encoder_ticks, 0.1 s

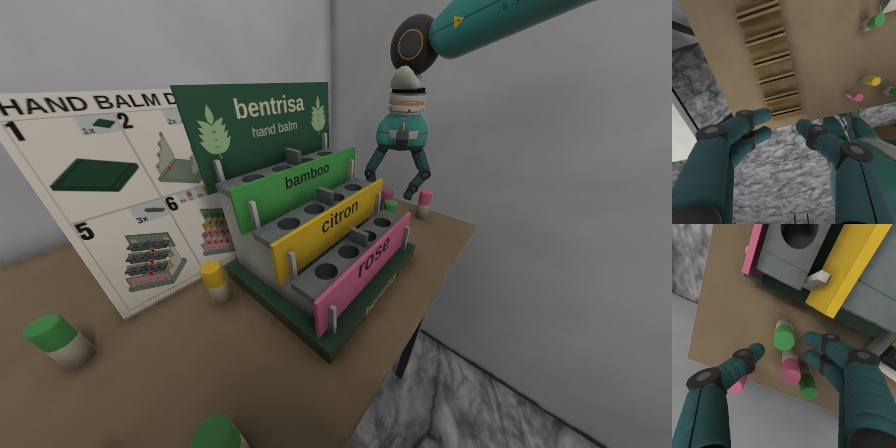R joints 80 72 -85 88 -86 69 164, 493 -357 96, 0 0 -100, 66 75 0, 43, tips 0 -31 146, 12 29 147, -12 29 147. L joints 101 119 -74 129 -64 96 -54, 270 399 342, 0 1 -100, 3 -100 -1, 26, tips 0 22 145, 12 -21 146, -12 -21 147. Torso joints 479. Base. Head -30 33. Camera 185 -44 293, 73 -42 -55, -50 -87 0
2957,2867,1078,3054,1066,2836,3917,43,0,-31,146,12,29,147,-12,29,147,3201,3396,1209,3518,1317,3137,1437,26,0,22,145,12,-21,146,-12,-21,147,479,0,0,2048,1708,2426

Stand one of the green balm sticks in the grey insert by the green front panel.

2938,2850,1074,3040,1053,2814,3918,33,0,-25,146,12,23,147,-12,23,147,3201,3397,1209,3519,1317,3137,1437,26,0,22,145,12,-21,146,-12,-22,146,479,0,0,2048,1708,2426
